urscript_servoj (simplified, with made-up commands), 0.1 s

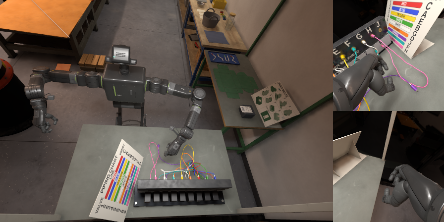R joints 113 95 -86 122 93 -72 45, 373 -371 1163, 7 35 -93, 98 -17 1, 15, tips 17 26 106, 17 68 108, 7 43 74, -10 40 66, -22 39 60. L joints 98 80 -109 104 112 -44 -5, 424 327 978, -18 -30 -94, -91 41 5, 12, tips 17 -27 106, 18 -66 108, 6 -43 74, -10 -41 66, -21 -39 60. Torso joints 340. Base. Camera 819 154 2057, -56 14 -81, 3 99 15
right: servoj([1.9643, 1.6653, -1.4994, 2.1232, 1.6253, -1.2521, 0.7927])
right: rq_move(216)
right: set_thumb([0.017, 0.026, 0.106])
right: set_index([0.017, 0.068, 0.108])
right: set_middle([0.007, 0.043, 0.074])
right: set_ring([-0.010, 0.040, 0.066])
right: set_little([-0.022, 0.039, 0.060])
left: servoj([1.7130, 1.3918, -1.9079, 1.8076, 1.9547, -0.7752, -0.0860])
left: rq_move(223)
left: set_thumb([0.017, -0.027, 0.106])
left: set_index([0.018, -0.066, 0.108])
left: set_middle([0.006, -0.043, 0.074])
left: set_ring([-0.010, -0.041, 0.066])
left: set_little([-0.021, -0.039, 0.060])
set_torso([0.340])
set_base([0.000, 0.000, 0.0000])

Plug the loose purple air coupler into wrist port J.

right: set_index([0.017, 0.069, 0.108])
right: set_middle([0.007, 0.044, 0.073])
right: set_ring([-0.010, 0.041, 0.066])
right: set_little([-0.021, 0.039, 0.060])
left: servoj([1.6616, 1.3559, -1.8805, 1.7637, 2.0913, -0.8353, -0.3354])
left: set_middle([0.006, -0.043, 0.075])
left: set_little([-0.021, -0.038, 0.059])
set_base([0.000, 0.000, 0.0001])
